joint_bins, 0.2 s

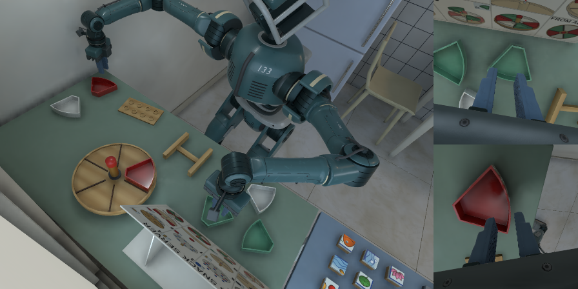R joints 117 81 -120 88 94 -86 64, 413 -522 92, 0 0 -100, -85 -52 0, 24. L joints 113 49 -107 90 -75 91 -135, 500 277 181, 1 -1 -100, 11 -99 1, 24. Torso joints 323. Base. Camera 784 419 870, -49 -35 -79, -72 68 14

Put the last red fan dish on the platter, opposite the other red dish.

119 130 126 125 126 139 127 56 128 128 128 128 128 128 128 55 128 128 128 128
